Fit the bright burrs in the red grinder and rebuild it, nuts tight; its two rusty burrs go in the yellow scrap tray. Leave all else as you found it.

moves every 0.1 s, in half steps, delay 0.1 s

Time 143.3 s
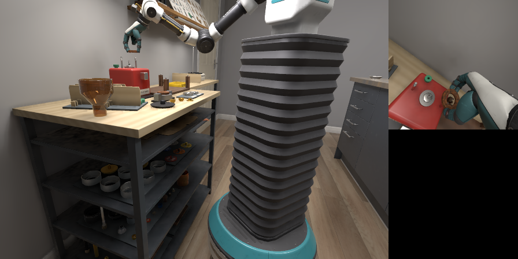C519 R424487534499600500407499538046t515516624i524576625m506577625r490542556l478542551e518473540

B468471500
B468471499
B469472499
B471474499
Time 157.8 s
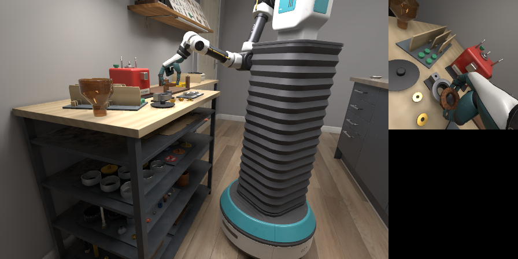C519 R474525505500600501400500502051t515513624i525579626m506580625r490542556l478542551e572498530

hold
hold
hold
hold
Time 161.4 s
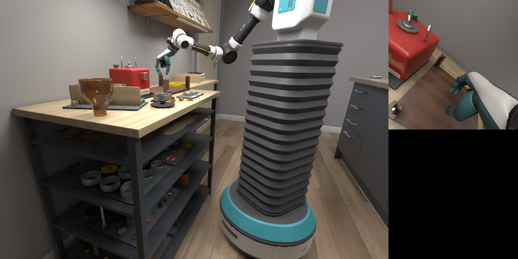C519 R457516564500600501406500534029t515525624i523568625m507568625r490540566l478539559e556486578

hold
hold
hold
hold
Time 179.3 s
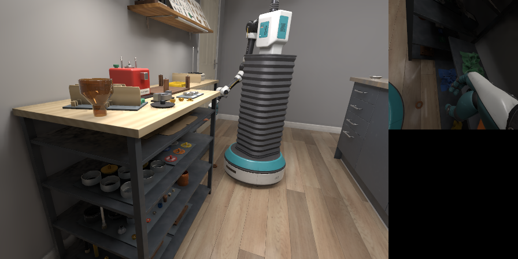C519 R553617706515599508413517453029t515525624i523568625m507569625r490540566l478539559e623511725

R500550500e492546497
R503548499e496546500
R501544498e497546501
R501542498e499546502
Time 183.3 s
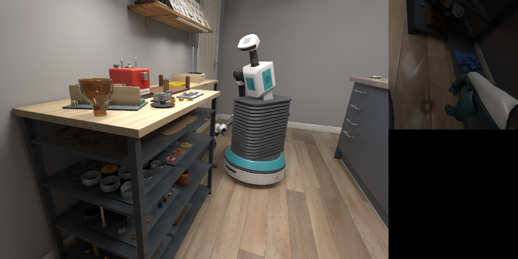C519 R553706706516598509414518453029t515525624i523568625m507569625r490540566l478539559e625603729

R496510499e500520504
R496502499499498502500
R501500498
hold
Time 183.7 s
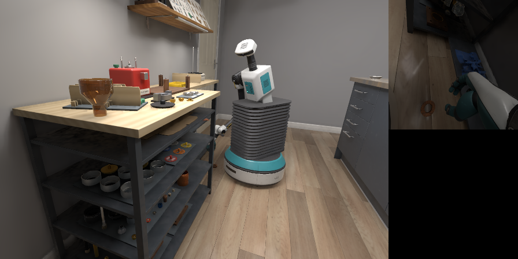C519 R553709706516598508414518453029t515525624i523568625m507569625r490540566l478539559e626608731

hold
R502500501
hold
R502502501
R506514502e500514500
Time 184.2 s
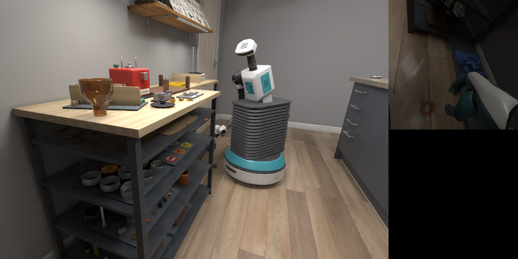C519 R553709706515598508414517452029t515525624i523568625m507569625r490540566l478539559e626608730

R509532503501500498500e502530501
R509546503e503546503
R500540500e502548505
R496526499e500538504
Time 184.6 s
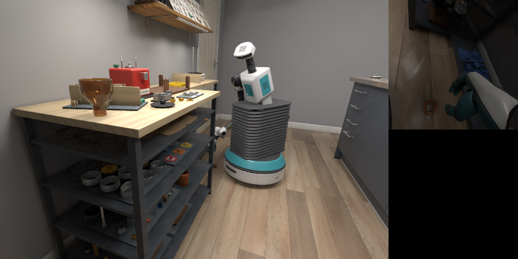C519 R554715706516598509414519452029t515525624i523568625m507569625r490540566l478539559e626613731

R491506497499500504500e499520502
R493494495
hold
hold
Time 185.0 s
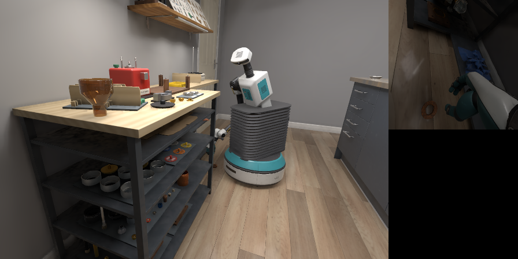C519 R552718706515599508414517452029t515525624i523568625m507569625r490540566l478539559e626618731

hold
hold
R506520500500490500500
R513542500500478500500
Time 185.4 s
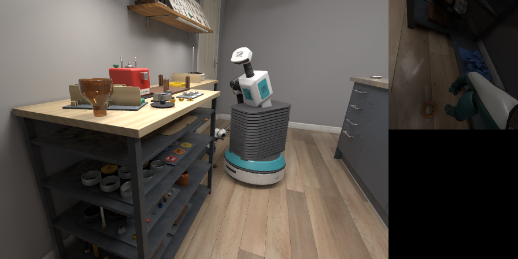C519 R553718706515599508414517452029t515525624i523568625m507569625r490540566l478539559e626617731

R517560500499470502500
R518566498499470502500
R515566499499476502500
R511562500500484500500
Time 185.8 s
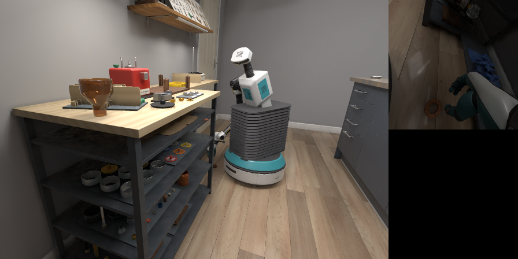C519 R555729706513599510423516438029t515525624i523568625m507569625r490540566l478539559e621620729

R508558503502490501500
R504556501
R504552501
R503544503
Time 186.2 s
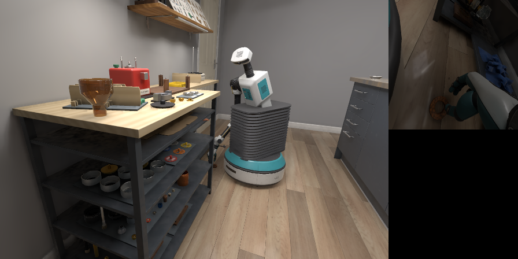C519 R557742706512599512429516432029t515525624i523568625m507569625r490540566l478539559e611623723

R503526503
hold
hold
hold
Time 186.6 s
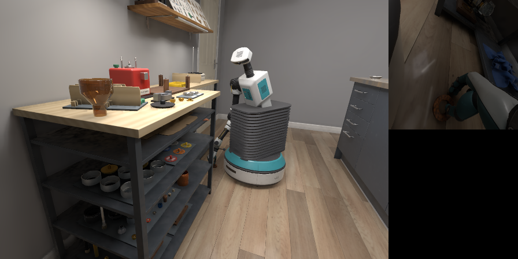C519 R557748706511599512429517432029t515525624i523568625m507569625r490540566l478539559e603625720

hold
hold
R502494501
hold
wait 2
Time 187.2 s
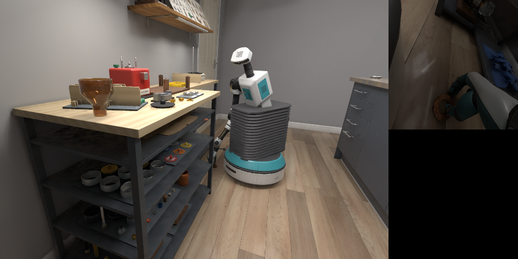C519 R557748706512599512429517432029t515525624i523568625m507569625r490540566l478539559e604625720

R500504500501504498500
R498510499501506498500
R496514499500508500500
R497514501500508500500
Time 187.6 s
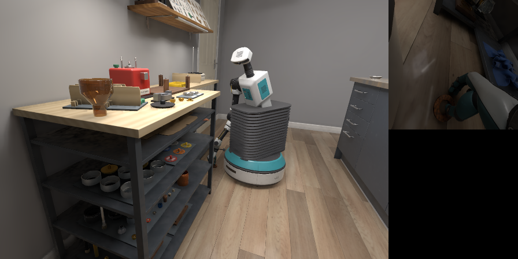C519 R557750706513598512427517434029t515525624i523568625m507569625r490540566l478539559e602625719

R496514500500508500500
R496512499500508500500
hold
hold
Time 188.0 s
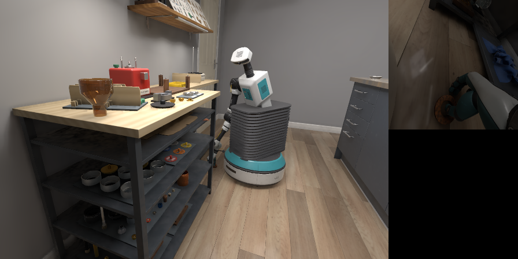C519 R556753706513599511423517438028t515525624i523567625m507568625r490540566l478539559e594625716

hold
Rt500505500i500497501m500496500
hold
R503498503t500505500i500497500m500495500
Rt500504500i500495500m500495500
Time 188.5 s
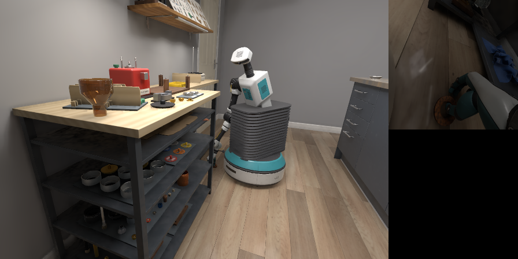C519 R556753706513599510423517438022t515528624i523565625m507565625r490540566l478539559e593625716

R505500504t500499500i500494500m500496500
Ri500495500m500495500
Ri500493500m500495500
Ri500493499m500495500
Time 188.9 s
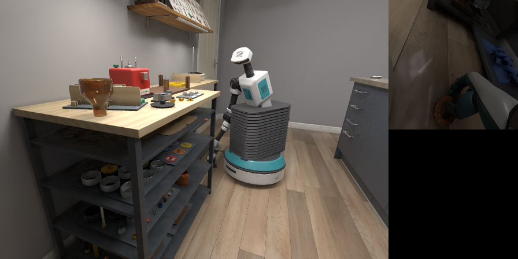C519 R555753705513599510423516438018t515529625i524562626m507560625r490540566l478539559e591625716

R509500505503500499500i500493499m500495500
R511500504i499492499m500495500
Ri500494500m499500500
Ri500494500
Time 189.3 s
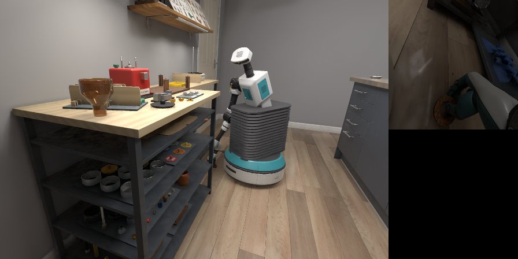C519 R556753706513599510423516438012t515528624i524556626m507554626r490540566l478539559e591625716

Rt501514496i498495497m499494497r500500499
Rt502527491i497490495m499487494r500500497l501500497
Rt504536485i496485492m499483491
Ri496484492r500500497
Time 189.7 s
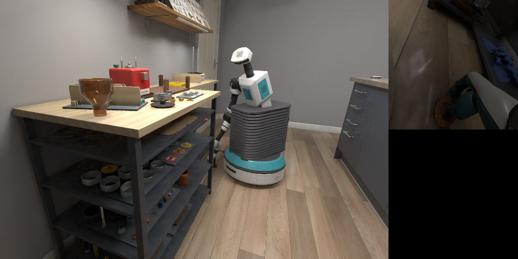C519 R556753706513599511423517438008t515530624i524553625m506553625r490540565l479539559e592625716

Rt504534485i495484492m499484491r500500497l501501498
R502498501l501501498
Ri499483492r500500497l500500498
Rm498486492r500500497l500500498
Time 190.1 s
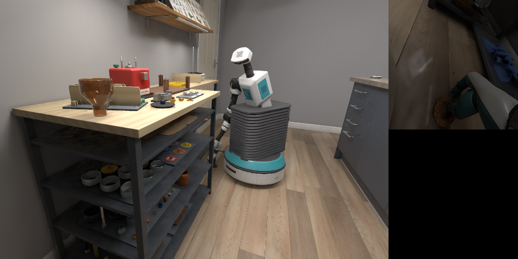C519 R556753706513599511423517438007t516530624i518553625m507551624r490540561l479540555e591625715

hold
Rt501535484i494488494m498487493r500501497l500501498
hold
hold
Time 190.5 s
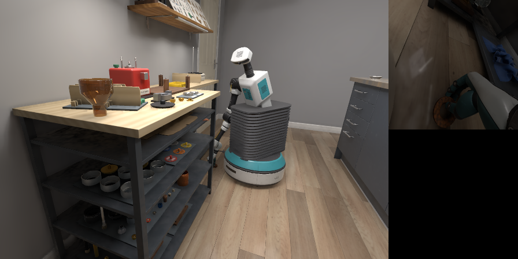C519 R556753706513599511423517439006t516530624i527550624m507551624r490540559l479540553e591625715

R501496498t504535484i496487494r500501499l500501499
R501492498500498500500
R501486498500496500500
R501482496500494500500m500486492r499501499
